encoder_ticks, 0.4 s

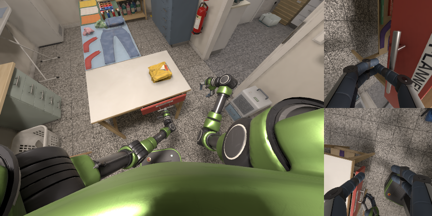R joints 32 11 105 37 -87 124, 539 -420 932, 14 -3 -99, -85 -51 -11, 59, tips 0 -38 146, 12 37 147, -12 38 147. L joints -54 14 44 -104 -55 -51, 520 -112 706, 67 -6 -74, 74 7 67, 0, tips 0 1 143, 12 -7 146, -12 -7 146. Torso joints 648. Base. Head -9 63. Camera 94 -12 1634, 45 -7 -89, -15 -99 0
2411,2171,3248,2474,1056,3453,59,0,-38,146,12,37,147,-12,38,147,1436,2210,2549,870,1422,1464,0,0,1,143,12,-7,146,-12,-7,146,648,0,0,2048,1949,2765

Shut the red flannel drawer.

2411,2171,3247,2474,1056,3453,59,0,-39,146,12,38,147,-12,38,147,1458,2227,2528,854,1439,1475,0,0,3,144,12,-6,146,-12,-5,146,648,0,0,2048,1949,2765
